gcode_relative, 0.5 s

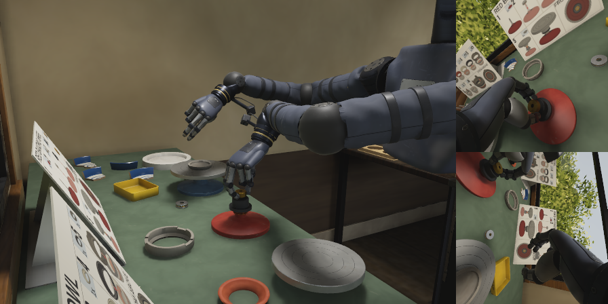R 620 -337 209, 65 -13 -75, 28 96 7, 44, tips 15 17 124, 24 76 125, 6 76 125, -10 41 65, -22 39 59. L 500 -107 99, 0 0 -100, -86 -51 -1, 26, tips 13 -25 125, 24 -66 125, 6 -67 126, -10 -43 56, -22 -42 50. Base. Camera 644 800 434, -12 -96 -24, -99 12 0

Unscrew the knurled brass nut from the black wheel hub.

T1 G91 G1 X0.0 Y0.0 Z0.0 A0.0 B0.0 C0.0 S43.5
T2 G91 G1 X0.7 Y-0.7 Z-0.4 A0.0 B0.2 C-50.3 S36.8
T2 M100 (thumb) 1.3 2.6 0.0
T2 M100 (index) 0.0 -4.6 0.0
T2 M100 (middle) 0.0 -5.9 -1.1
T2 M100 (ring) 0.4 1.9 7.1
T2 M100 (little) 0.3 2.3 5.0
